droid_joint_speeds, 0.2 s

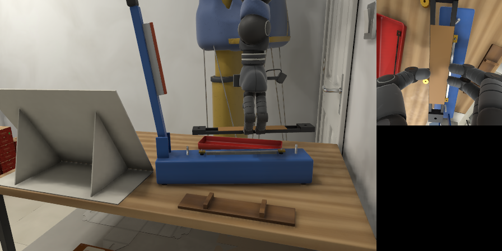R joints 21 102 -60 96 -51 7 149, 384 -885 124, -1 -1 -100, 52 -85 0, 36, tips 0 -30 158, 15 28 159, -15 28 159. Torso joints 908. Base. Camera 694 -1597 356, -57 78 -27, 81 58 -4

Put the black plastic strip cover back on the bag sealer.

[-0.04, -0.02, -0.03, -0.26, 0.02, 0.19, -0.21, 0.86, 0.000, 0.000, 0.000, 0.000, 0.000, 0.000, 0.000, 0.000, 0.000, 0.000, 0.000, 0.000, 0.00]
